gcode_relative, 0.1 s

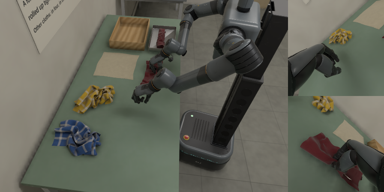R 451 71 28, -9 -1 -100, 97 22 -9, 0, tips 16 35 123, 24 51 125, 6 52 124, -13 49 120. L 418 426 127, 1 0 -100, -99 -17 -1, 19, tips 16 -29 124, 25 -65 124, 6 -64 124, -13 -40 66. Base. Camera 164 1127 963, 23 -64 -73, -94 -34 1

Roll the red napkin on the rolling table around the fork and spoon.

T1 G91 G1 X-0.3 Y0.5 Z-0.5 A-0.1 B-0.2 C0.0 S0.0
T2 G91 G1 X0.0 Y0.0 Z0.0 A0.0 B0.0 C0.0 S18.4
